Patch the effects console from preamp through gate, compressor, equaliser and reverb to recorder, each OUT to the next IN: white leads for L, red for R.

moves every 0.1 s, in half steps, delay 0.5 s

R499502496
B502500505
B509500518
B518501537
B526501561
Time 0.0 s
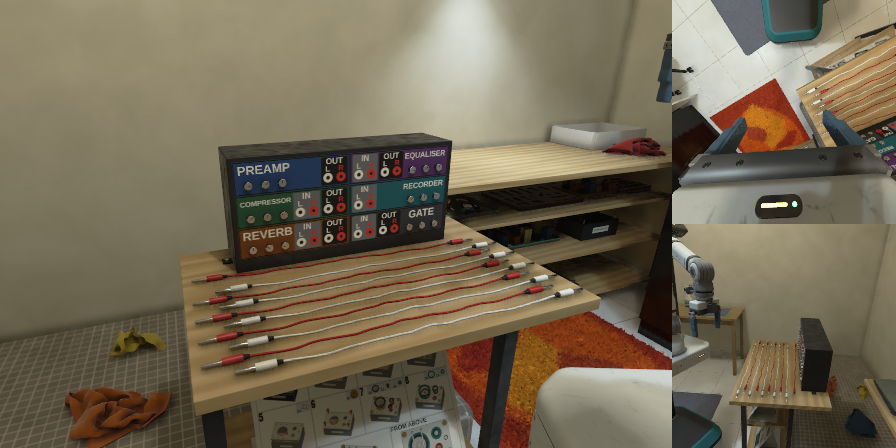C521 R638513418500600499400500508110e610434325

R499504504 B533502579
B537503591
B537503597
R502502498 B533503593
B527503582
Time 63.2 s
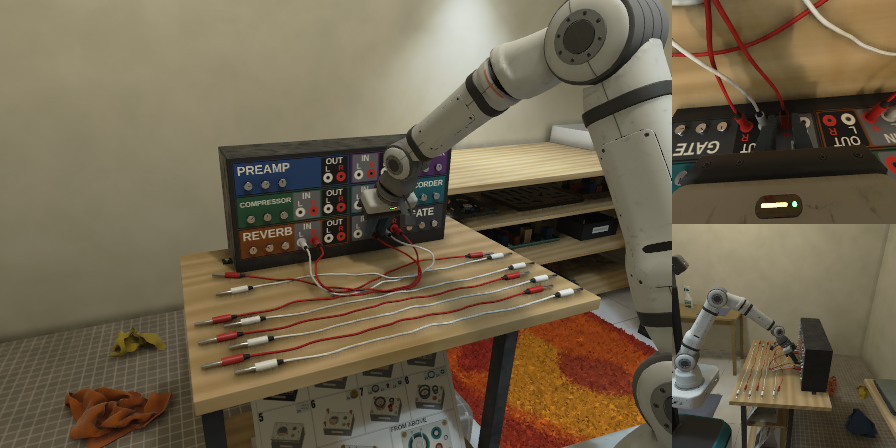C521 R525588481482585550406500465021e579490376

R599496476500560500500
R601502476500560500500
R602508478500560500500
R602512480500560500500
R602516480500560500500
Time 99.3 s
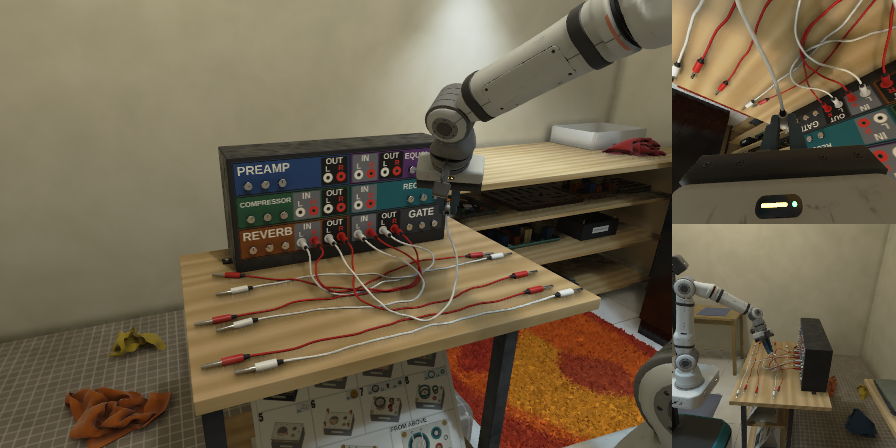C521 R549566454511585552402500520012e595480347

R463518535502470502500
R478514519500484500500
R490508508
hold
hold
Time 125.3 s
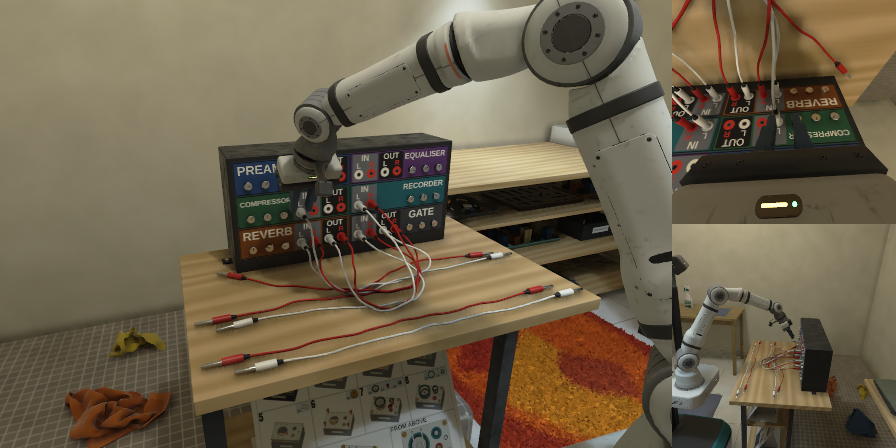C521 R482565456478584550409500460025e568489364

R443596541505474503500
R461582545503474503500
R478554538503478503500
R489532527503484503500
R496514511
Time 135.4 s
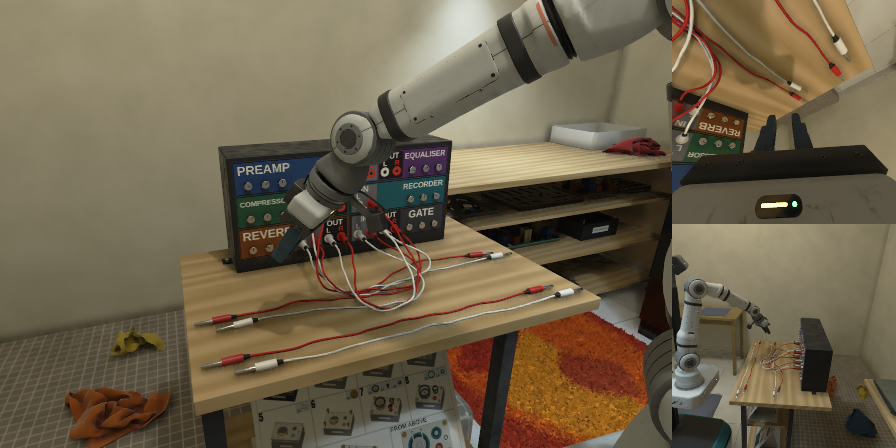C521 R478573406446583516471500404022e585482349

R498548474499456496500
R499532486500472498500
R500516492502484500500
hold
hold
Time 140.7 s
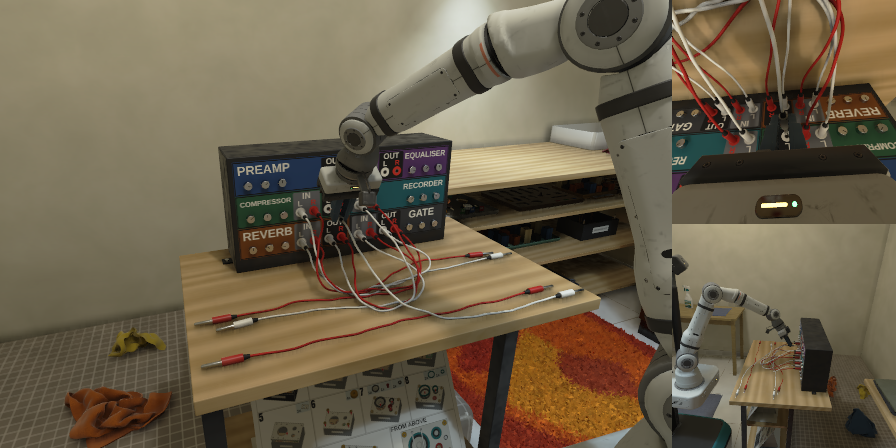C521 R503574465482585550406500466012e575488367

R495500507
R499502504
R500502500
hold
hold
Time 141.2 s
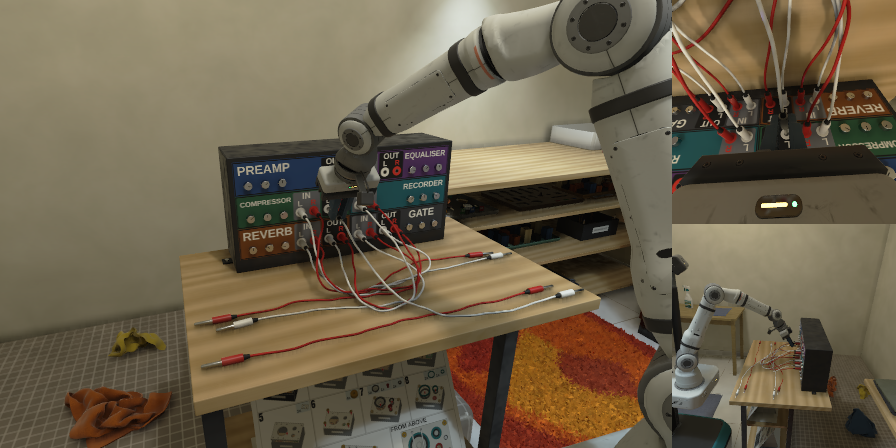C521 R502574468481584550406500465012e574488369

R497502507
R494502518
R489502527
R490502531502502500500
R489502533
R489504535
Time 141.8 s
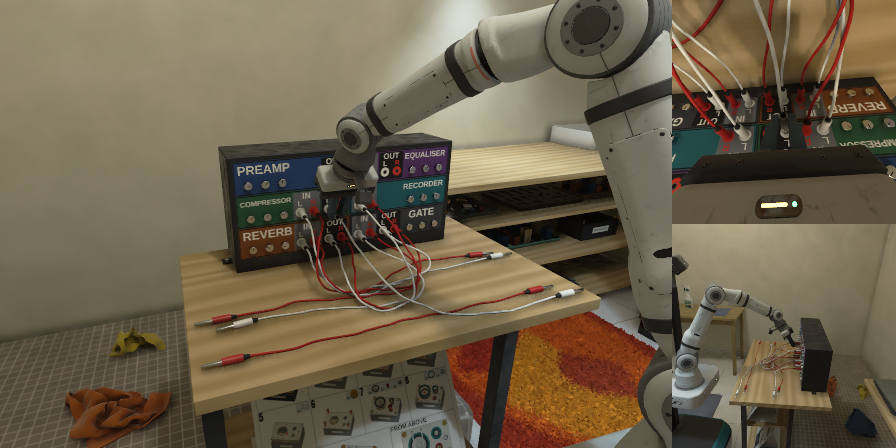C521 R501574469481584550406500465012e573489370

R492502528
hold
hold
hold
R497502507
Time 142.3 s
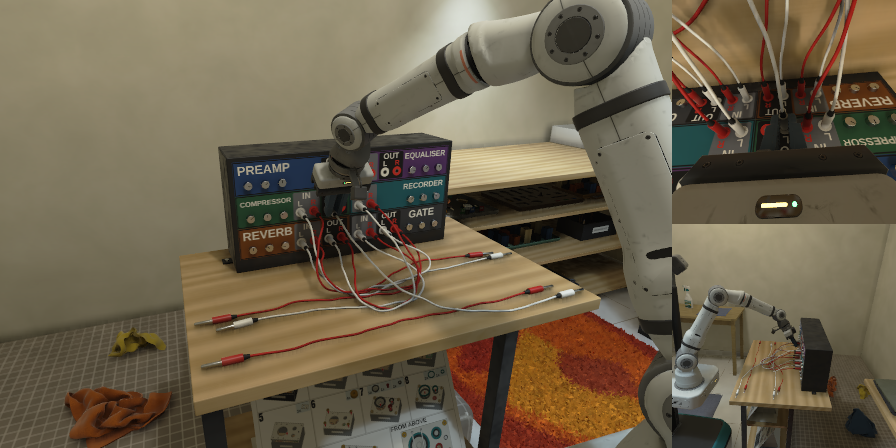C521 R499574474482585549406500465011e570491374

R500502498507500503510
R501502496
hold
R499500496
R499496494
R501488485500500500500
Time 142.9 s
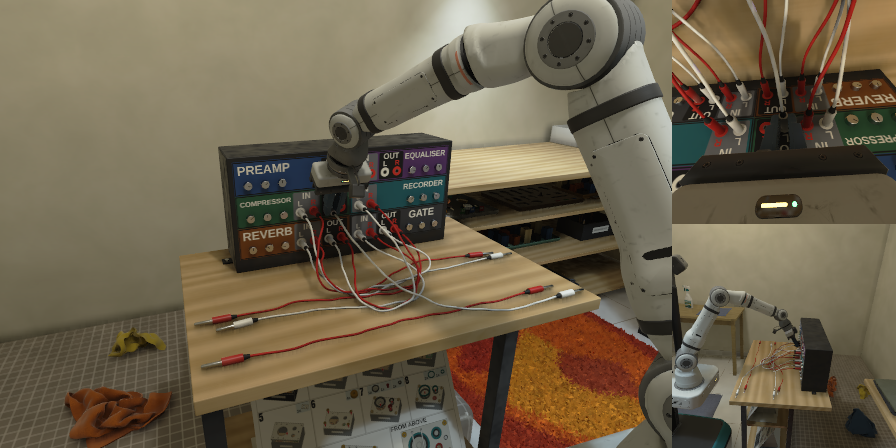C521 R499574475482585549406500466011e570491374

R502478473
R494464446500494500500
R481456420500484500500
R462460394500466500500
R446476377500450500500
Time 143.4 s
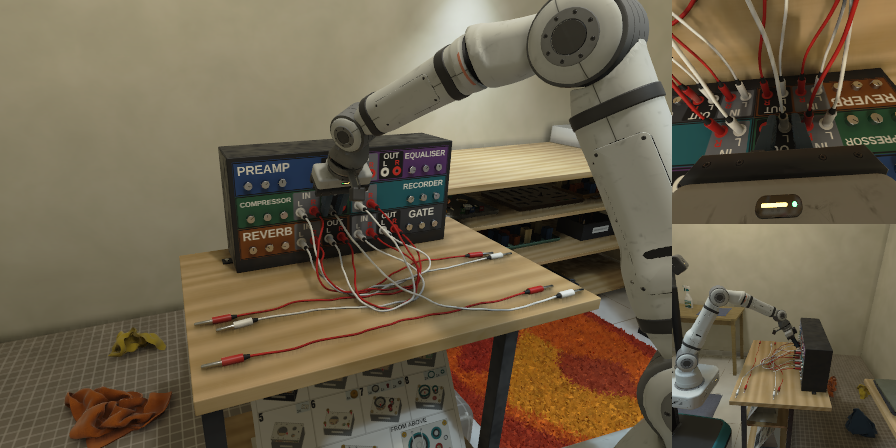C521 R499574474482584551406500465021e571491373

R436494369500442498500
R434506367500440498500
R435518369500438500500
R436524369500438500500
R438532368498438500500
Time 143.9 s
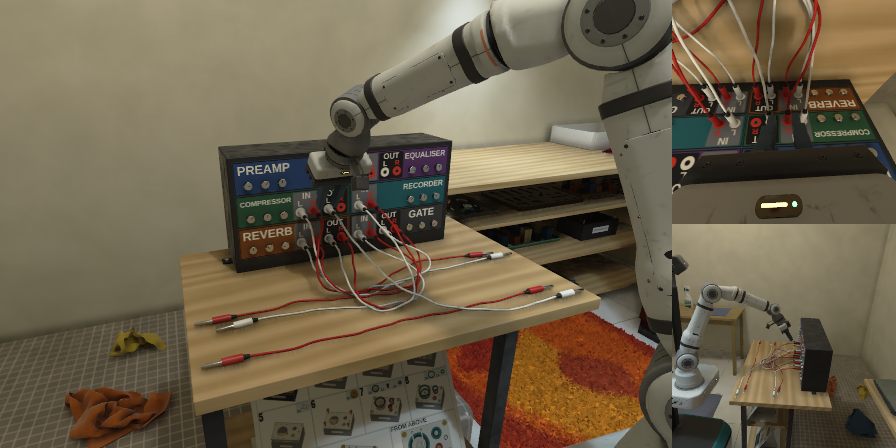C521 R494565457473584547413500451021e578485361

R438540368498438498500
R442554374500438498500
R444564377500438500500
R454574391500438500500
R463578408500438500500
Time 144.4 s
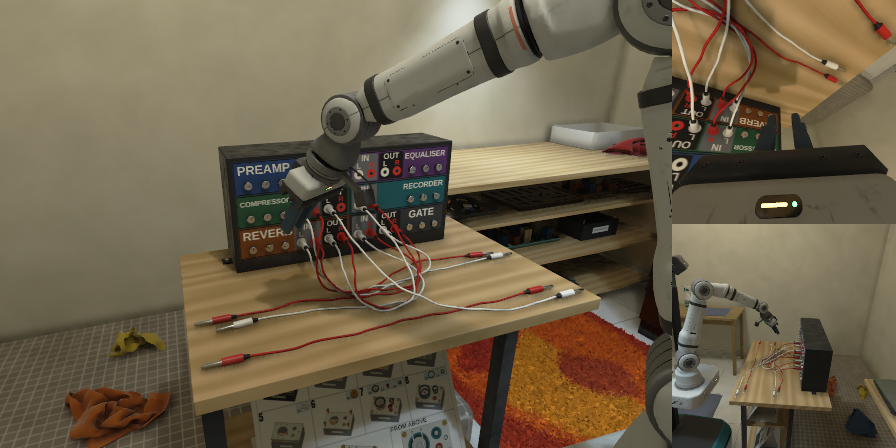C521 R478567424454584528450501414021e580483353

R475578434500438498500
R486568454498442498500
R494550475498456500500
R499532484500470500500
R500516492500484500500
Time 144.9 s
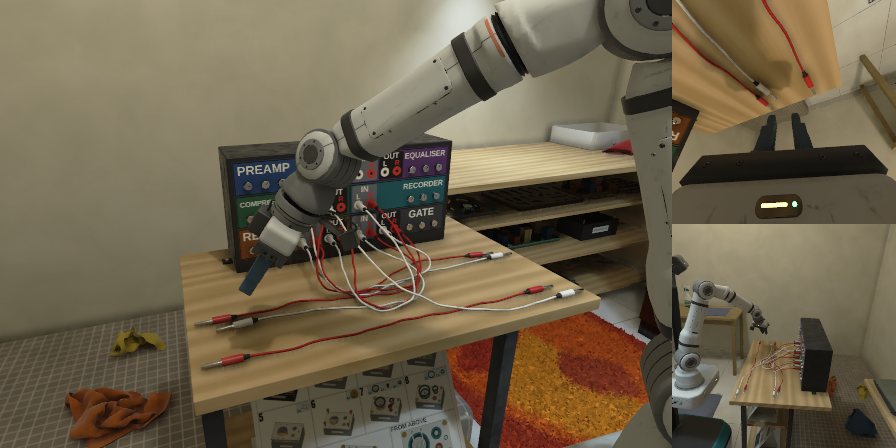C521 R466582395447585500501501400021e571486354

hold
hold
R500502498502500500500
hold
hold
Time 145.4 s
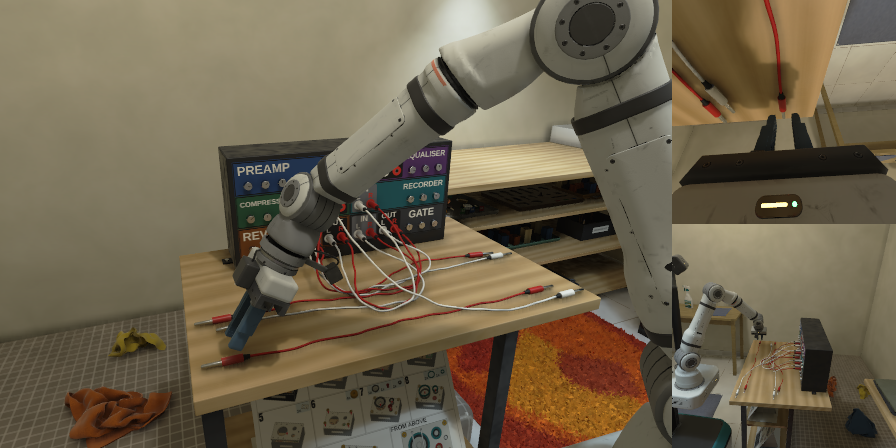C521 R463595387452585479539500408021e562490359

R498512498500508500500
R496522499500514500500
R496524499500512500500
R498518498
R500516498
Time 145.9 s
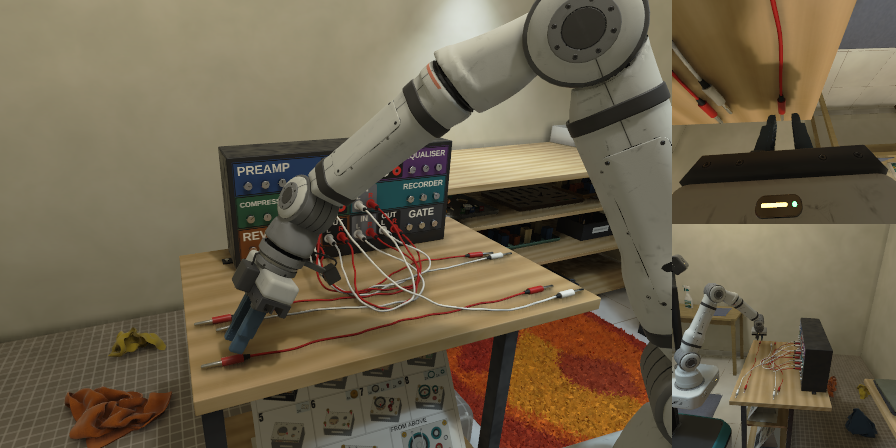C521 R463595387452585479541500409021e561490359

R501518496
R501516496
R501512496
R500506498
hold
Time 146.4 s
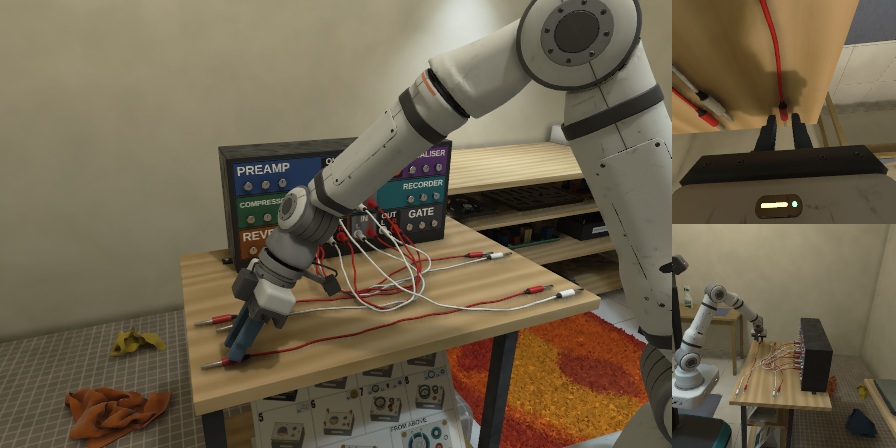C521 R462599387450585482534500406021e559491360

hold
R499500496500500500479
R499502496
hold
hold
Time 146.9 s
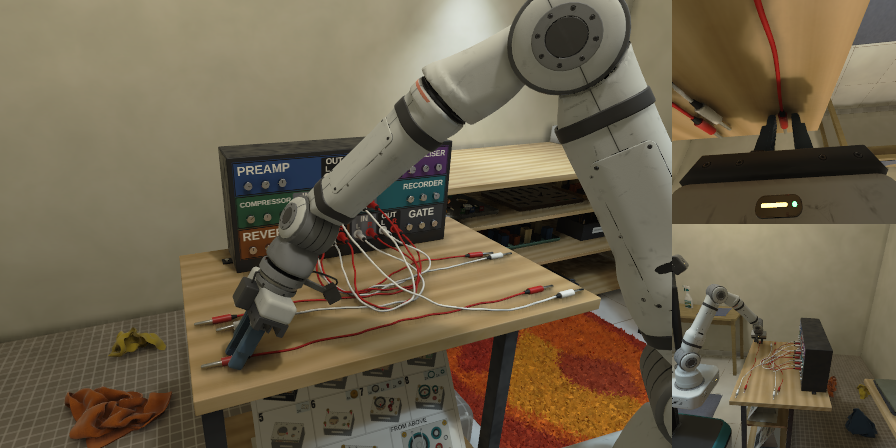C521 R462602387450585482534500406021e558492360

hold
hold
hold
hold
R502488498
R502468500500504500500
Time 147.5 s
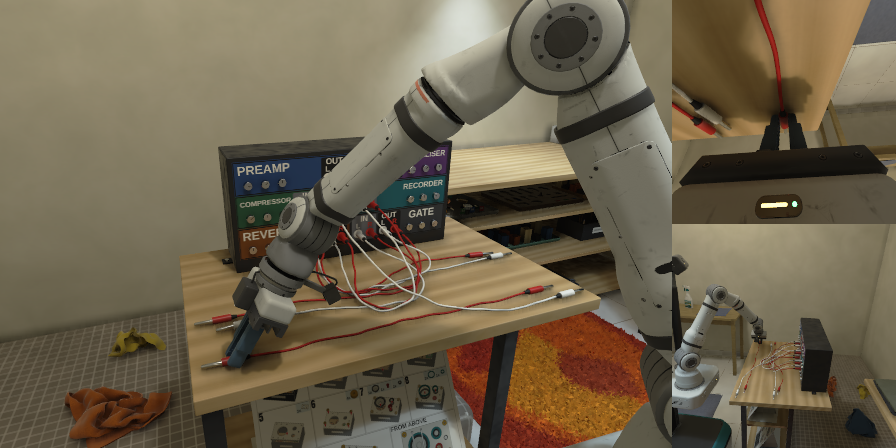C521 R462602387450585482534500406011e558492360

R505432505500516502500
R514406515500530500500
R532388536500544500500
R552388558500554500500
R573408580500560500500
R586430596500560500500
R595456606500560498500
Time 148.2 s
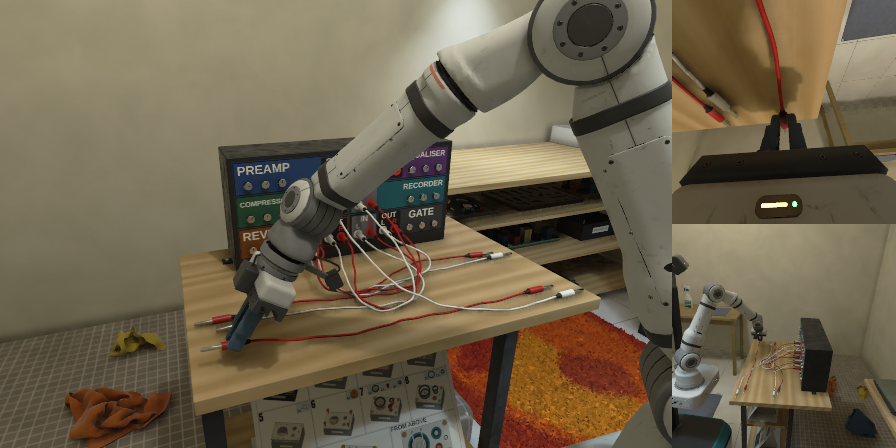C521 R463590389448585487524500403011e566488357

R598474612500560498500
R595488616500562498500
R592498621500562500500
R583508627502562500500
R573516629502560498500
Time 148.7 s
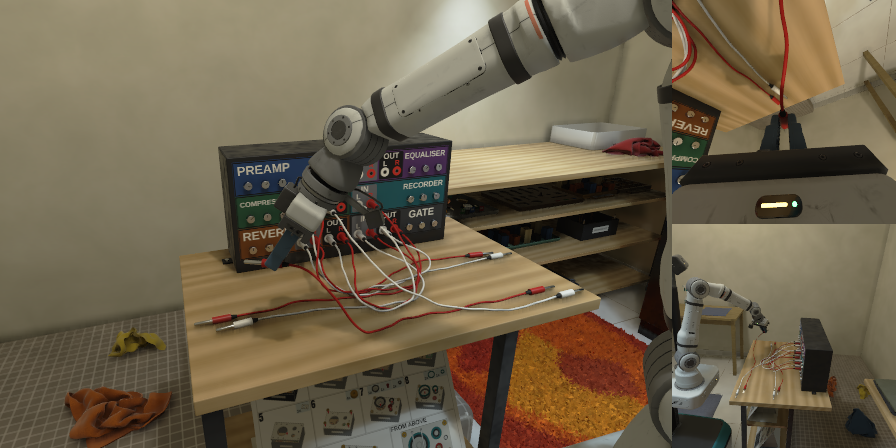C521 R481569410448584513475499403011e586482349

R558522626500560498500
R546526619500560500500
R530526600500556500500
R517526578502548500500
R507520552502530500500
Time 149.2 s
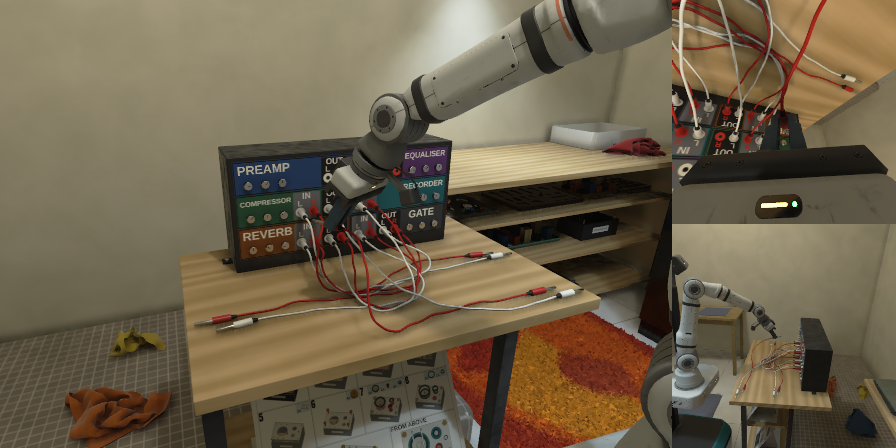C521 R503568442462585537430500429011e588482352

R502514530500514500500
R501508512500506500500
R500504502
hold
hold
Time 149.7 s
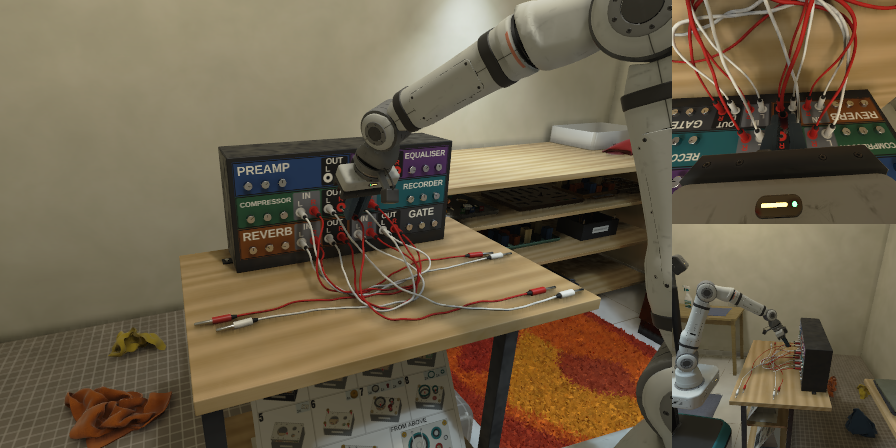C521 R510573465481585550407500464011e580486364

hold
R498502500
R497500505
R496500509
R496500509
R495500507
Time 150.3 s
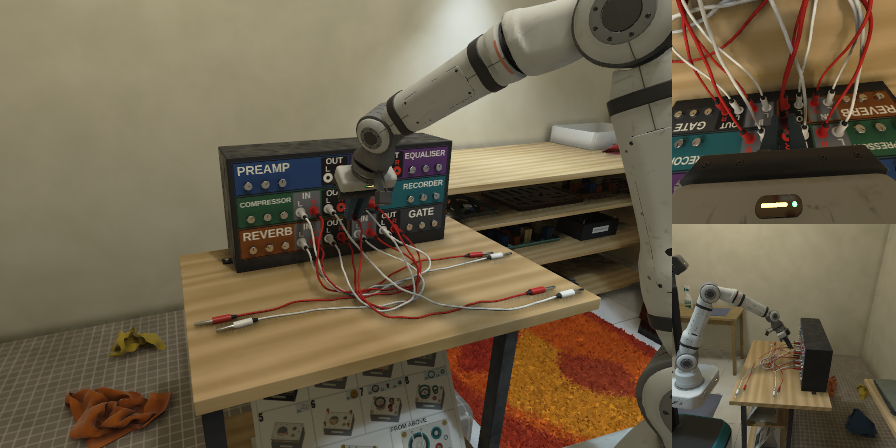C521 R510574467482585550406500466011e579486366

R497500507
R497500507
R498500509
R496500509
R498500511502500500500
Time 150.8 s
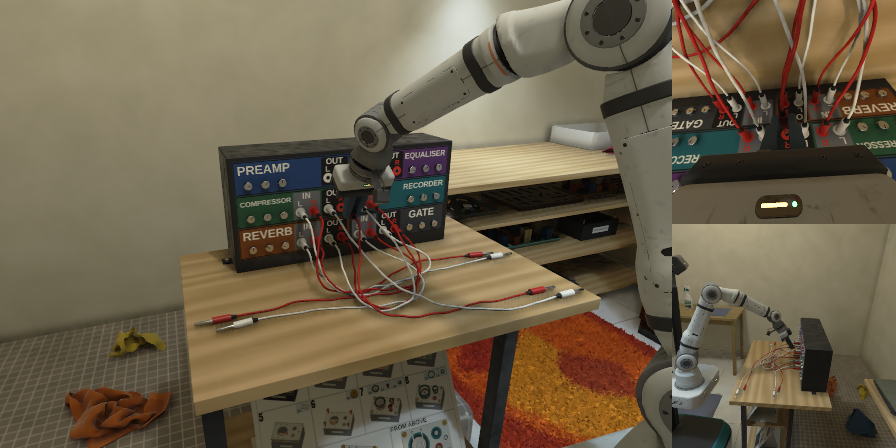C521 R509574470482585550406500466011e577487368

hold
R502500500
hold
hold
R499500506
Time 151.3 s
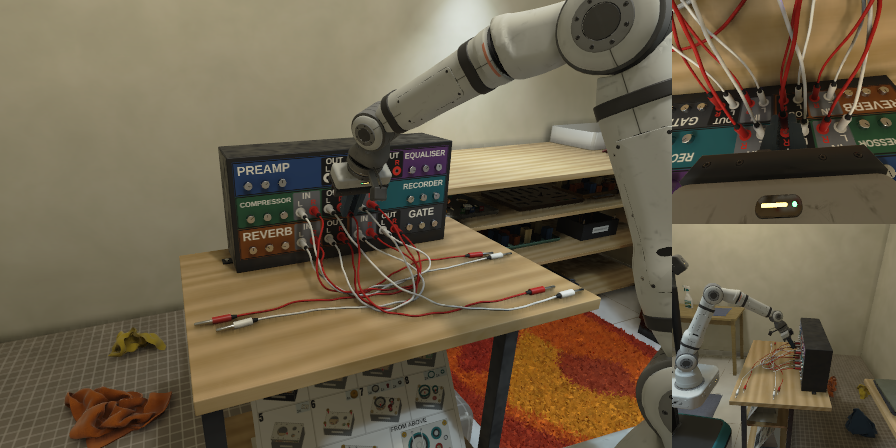C521 R508574472481585550406500465011e576488370

R497500513
R496500519
R495500522
R495500522
R493500526
R493502526
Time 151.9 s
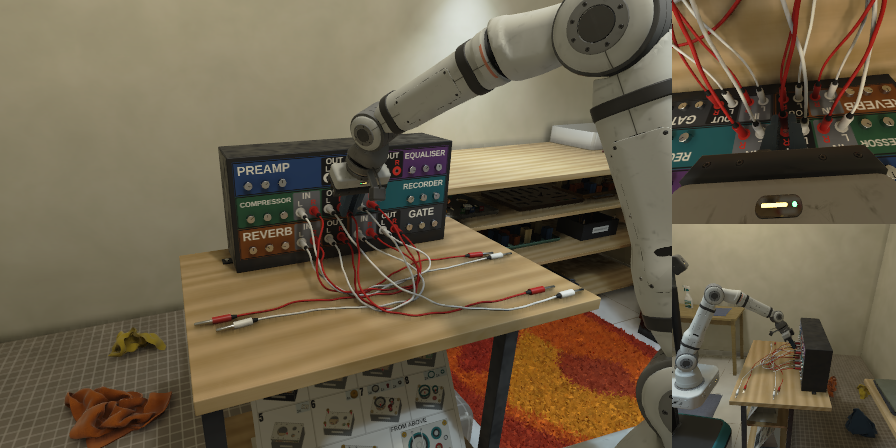C521 R508574474482585550406500465011e575489371

R495500526
R497500523
hold
R496502521
hold
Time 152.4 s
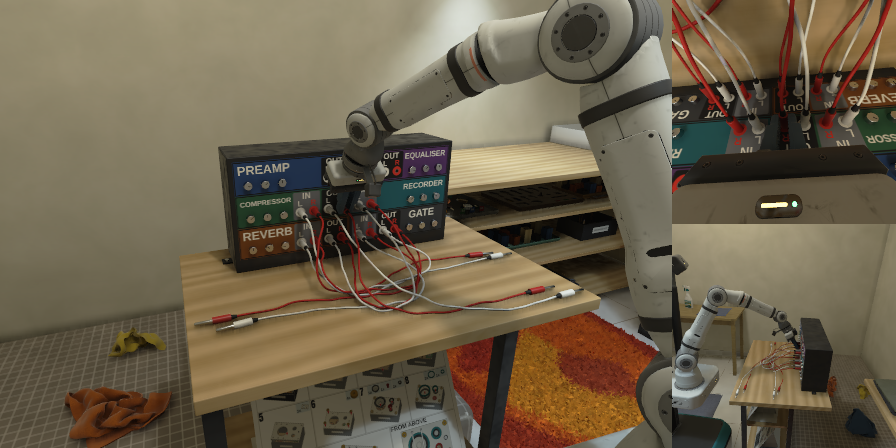C521 R506574478482585549406500465011e573490374

R498502517
R500502508
R502502498506502501510
hold
R503502495
hold
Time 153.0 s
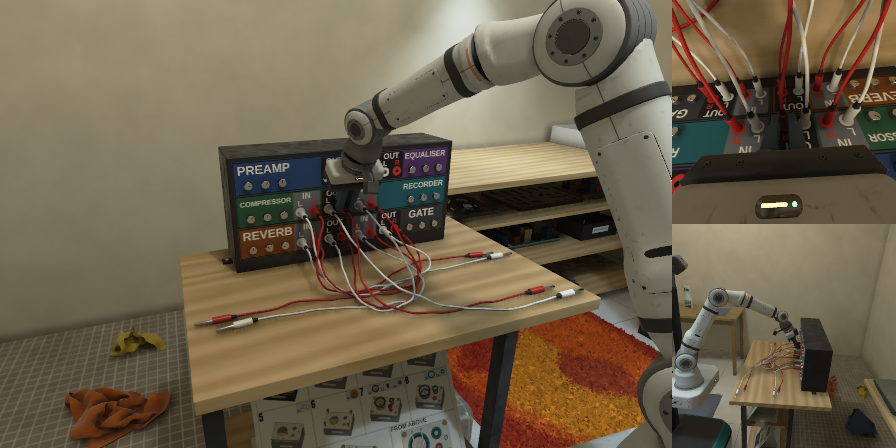C521 R506574478482586548406500465011e573491375

R501498494
R504490489
R514478481
R538464467500504500500
R566456457500510500500
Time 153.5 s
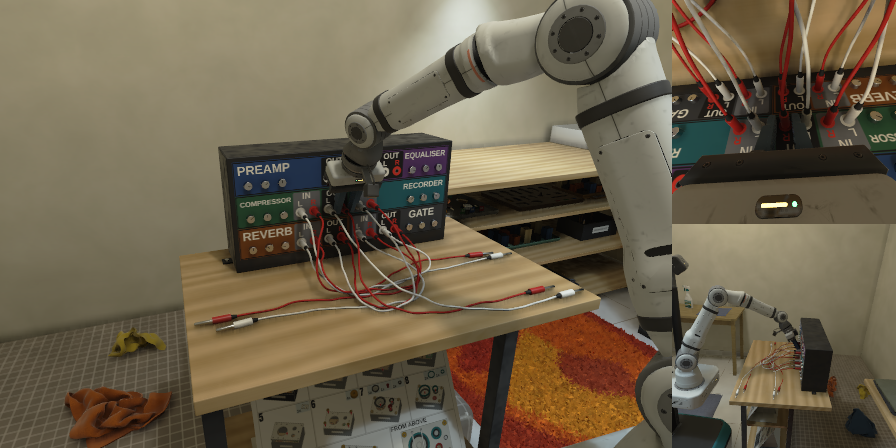C521 R506574478482585550406500466021e573490374

R600462450500526500500
R626474448500542500500
R640488447500552500500
R644498448500554500500
R646508448500556500500
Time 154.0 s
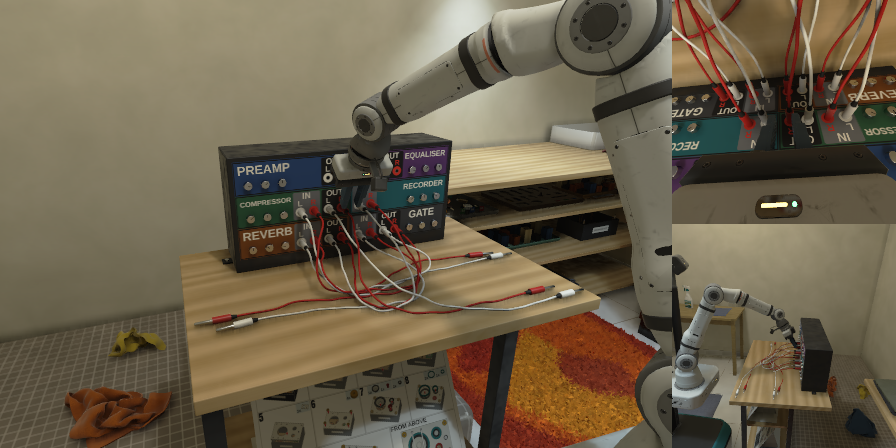C521 R513568473484585551405500469021e580486367

R644514446498556498500
R644520446498556498500
R642526446500556498500
R641534445500558500500
R639540443500558500500
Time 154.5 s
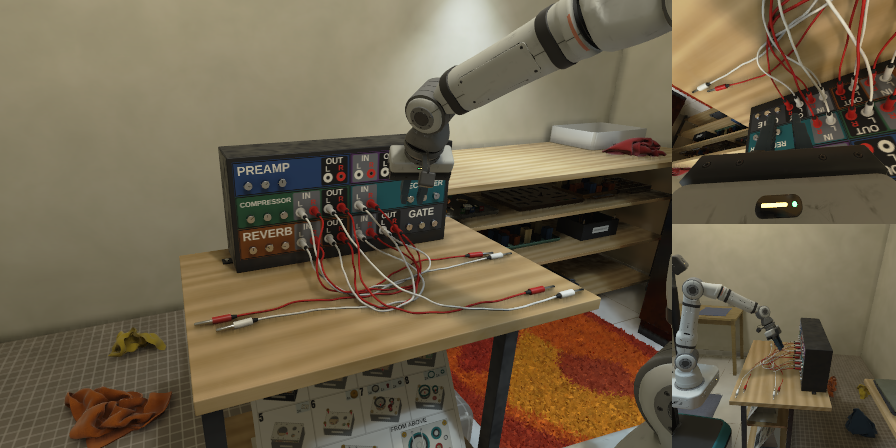C521 R547565460505584553401499510021e595481350

R635550444500556498500
R627558446500556498500
R610566449500556500500
R591570456498558500500
R565570467498556498500
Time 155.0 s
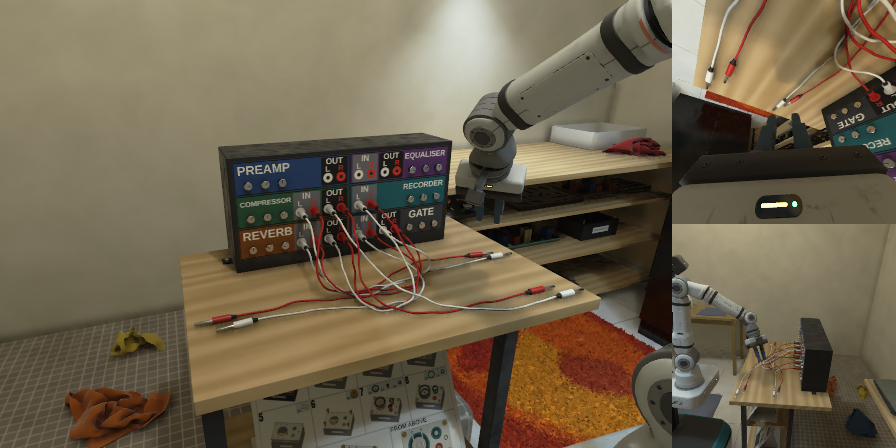C521 R583572447529585544417499556021e602480338

R544562476500552498500
R525546484500538500500
R512528489500524500500
R505514495500512500500
hold
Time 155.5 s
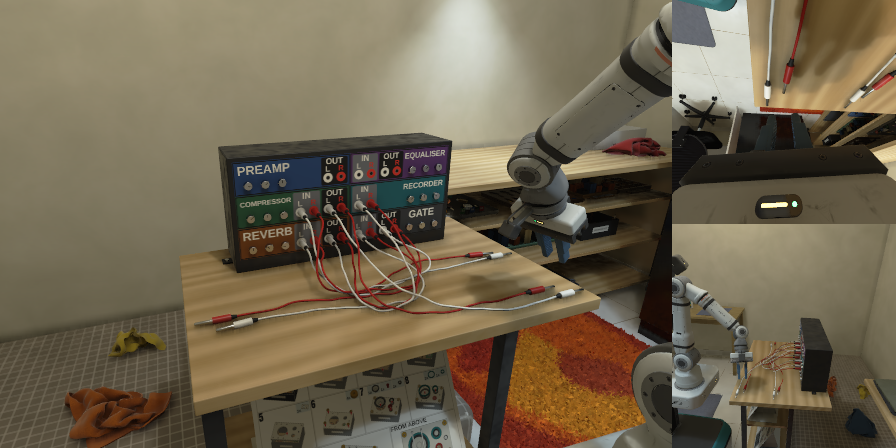C521 R608588436547585525452500588021e600480343

hold
hold
hold
hold
hold
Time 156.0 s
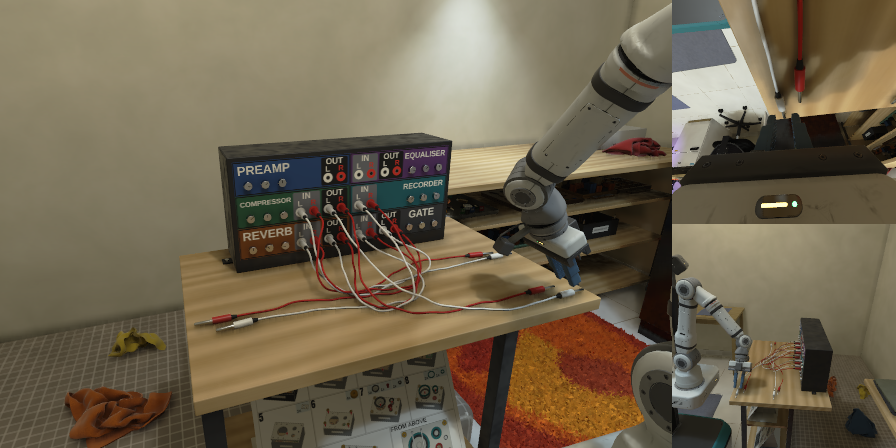C521 R611595434551585515471500596021e599481352

hold
R502500500
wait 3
R499512494500494500500
R498524490500488500500
R498526492
R499518494500496502500
R500516498
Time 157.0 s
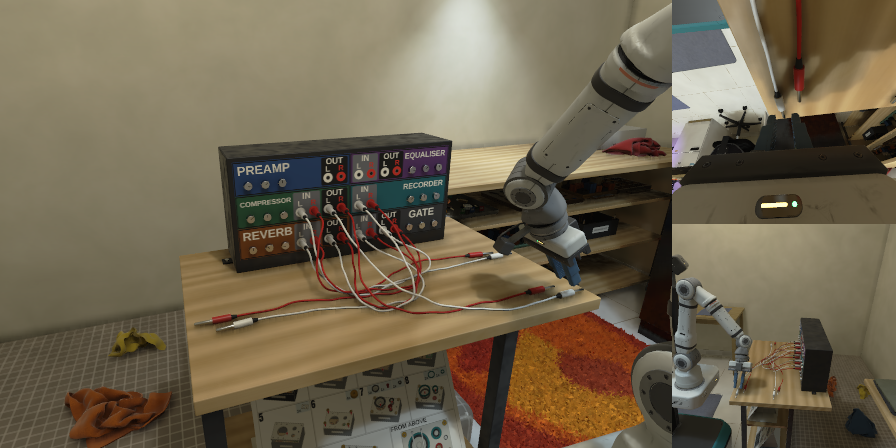C521 R611594434551585515471500596021e599481352

R502516498
R502516498
R502512498502500500479
hold
R500504498
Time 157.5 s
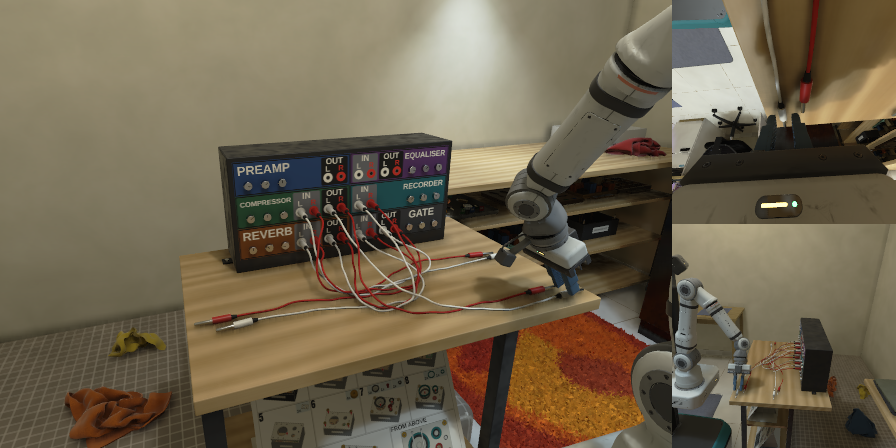C521 R611599433549585518466500594021e598481353

hold
hold
hold
hold
R500490498
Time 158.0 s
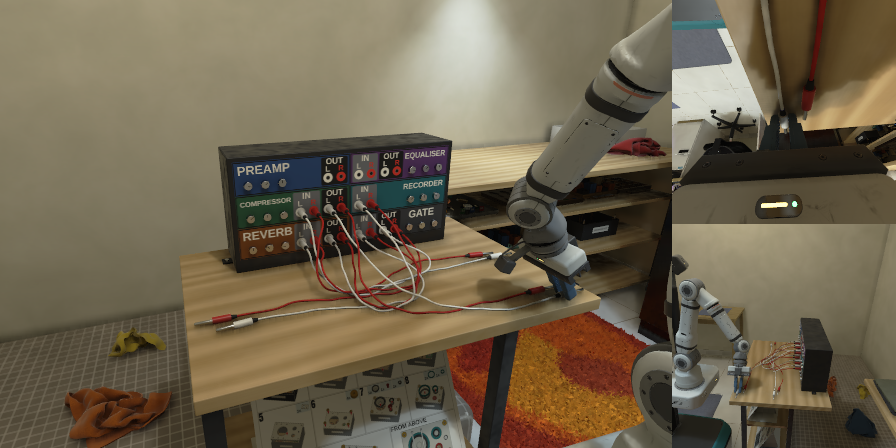C521 R611602433550585519466499594012e598481356

R500474498500498500500
R498446498500492500500
R492420500500482500500
R480394504500468500500
R467376507500458500500
R448374513500452500500
R428380518500452498500
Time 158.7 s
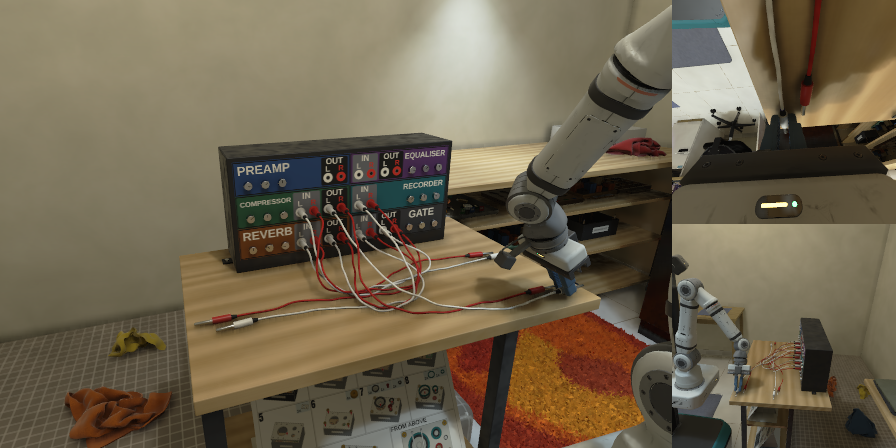C521 R611597433549585520463500593012e599481351

R409396522500450498500
R393412525500450500500
R381434528500450502500
R370452533500450500500
R365468536502450500500
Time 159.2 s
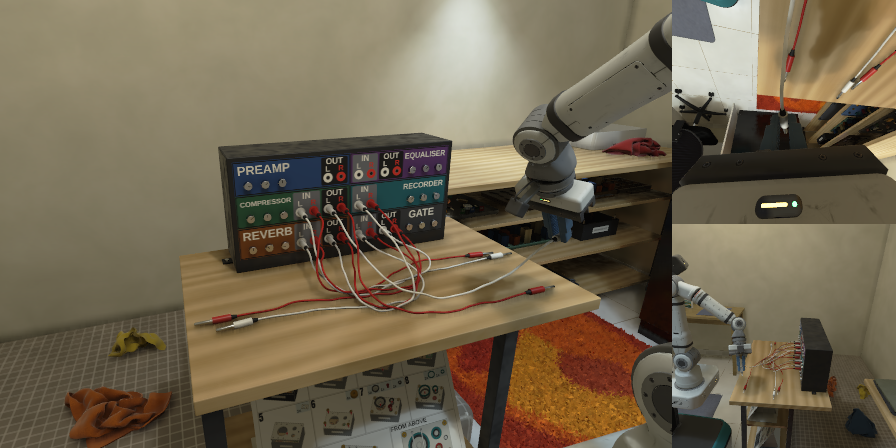C521 R600568436540585535434500575012e605481328

R361480541502450500500
R363492546500450502500
R366502552500450500500
R372512559500450500500
R378520561500450500500
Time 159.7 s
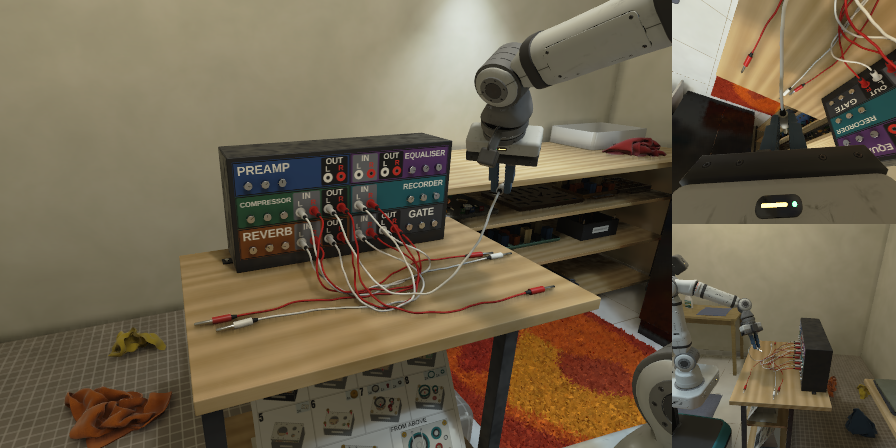C521 R570551444521585549408500540012e607480331

R395524564500450502500
R415524560502452502500
R437524551502460502500
R452522541502468502500
R470518529500480500500
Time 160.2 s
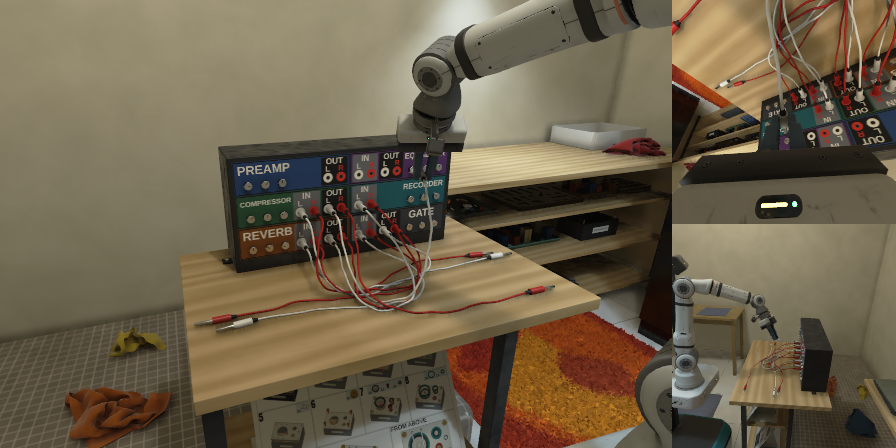C521 R537550458499585553400501497012e595480348

R485510518
R493506506500498500500
hold
R500502498
hold
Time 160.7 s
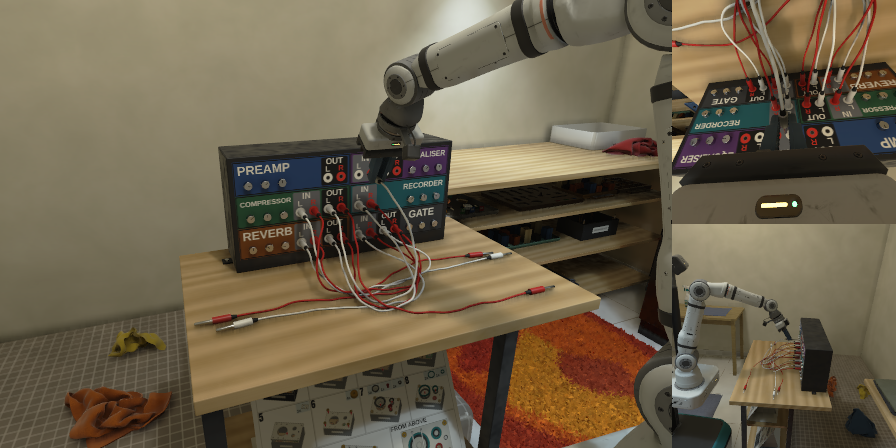C521 R521555470482585550406500466012e587483360

hold
R499500496
hold
hold
hold
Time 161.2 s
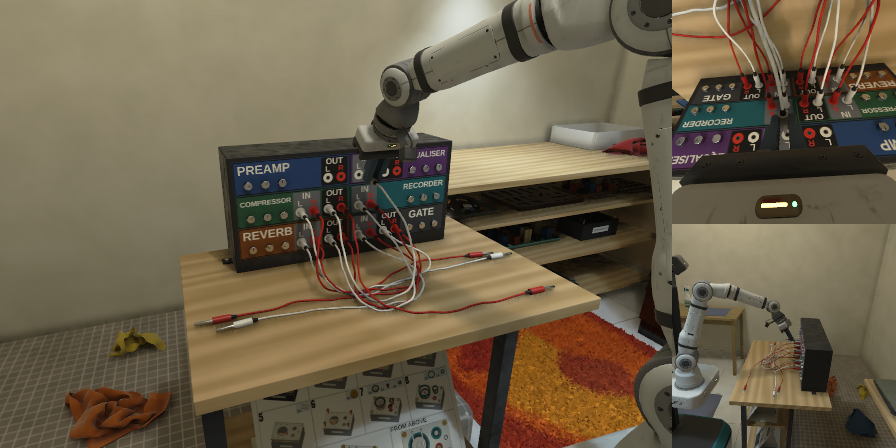C521 R520556472481585550406500465012e586484362

R499500494
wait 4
R498502500498500500500
R497504503496500499500
R495504507495500497500
R495500507
R495500507
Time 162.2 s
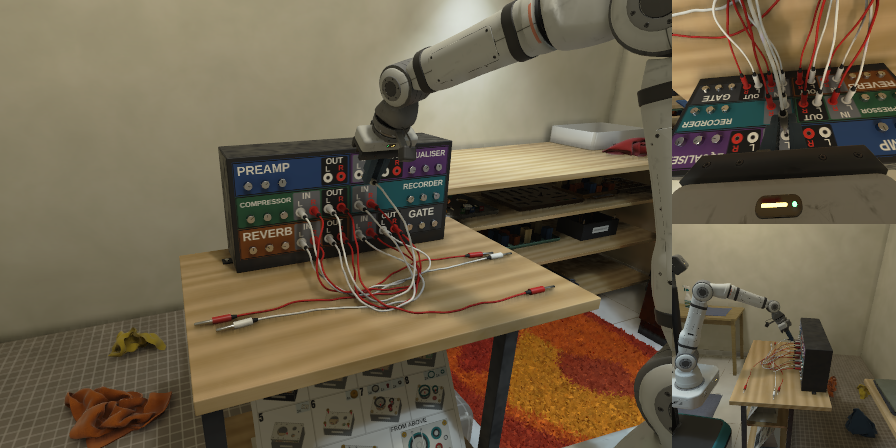C521 R520556471481585550406500465012e586484361

R495500507
R496500509
R498500509
R497500507
R497504505
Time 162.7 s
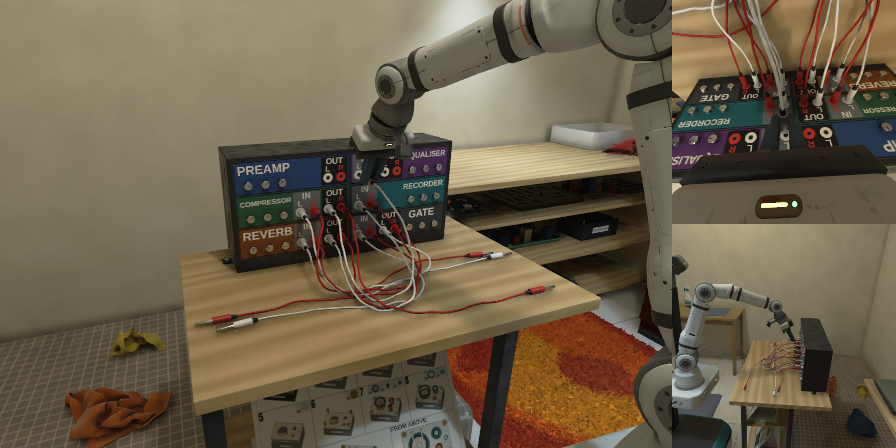C521 R519556474482586547406500465012e584485364

hold
hold
R495502507
R492502518
R489502525
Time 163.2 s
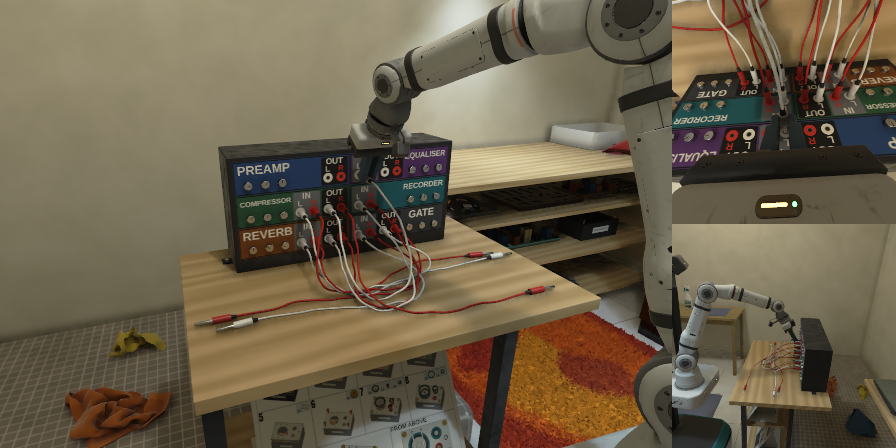C521 R518556476482586548406500465012e582486366

R489502525
R488502527
R485504534
R487504525
hold
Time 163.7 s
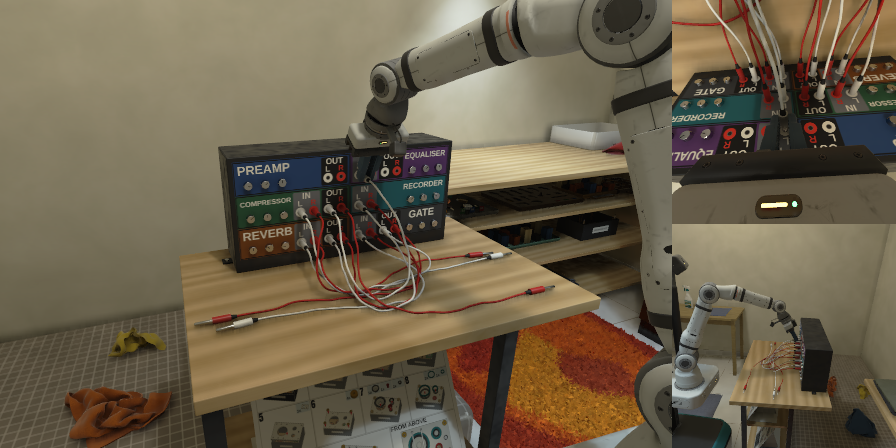C521 R517556479483586547406500465012e581487369

hold
R495502507
R500502498505498503510
R499502496
R501502496
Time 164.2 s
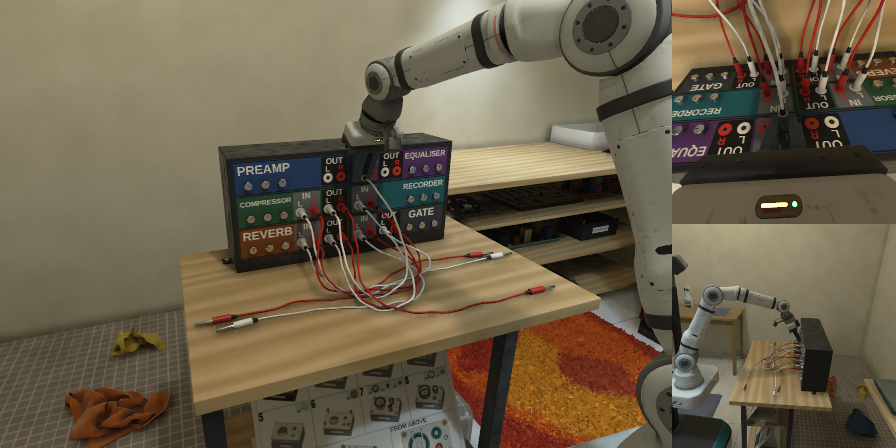C521 R516556482484587546406501465012e579488373

hold
R503498495
R504490489
R510480479
R531464465500504500500
R557458451500512500500
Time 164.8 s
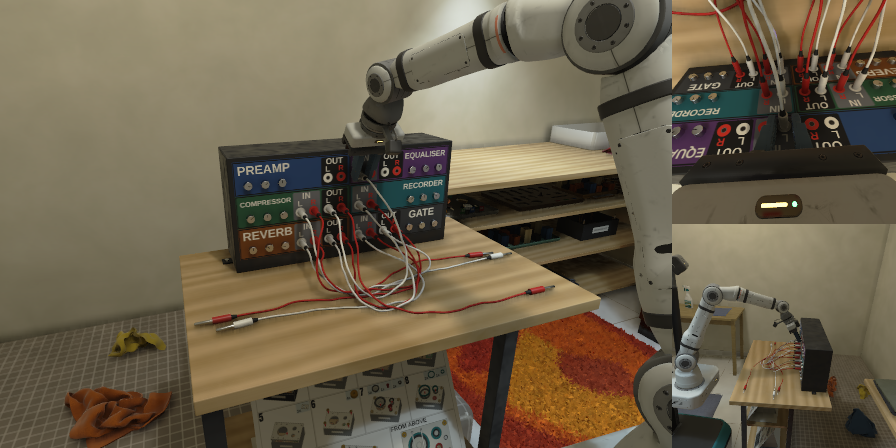C521 R516557482482586547407500464022e580488371

R590462442500526500500
R611478437500540500500
R624496438502550500500
R628510437502554500500
R630522437500554500500
